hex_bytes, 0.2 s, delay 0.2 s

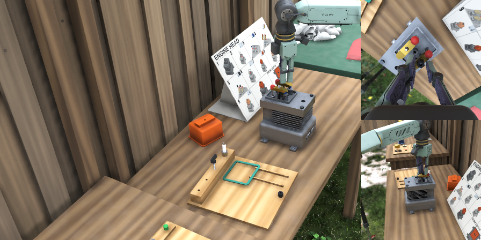R 283 850 1483, 0 100 0, -20 0 98, 23. Base. Camera 1088, -6 56 83, 99 11 0

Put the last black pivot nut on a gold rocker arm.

88B6E57A68018055CECEE800800800
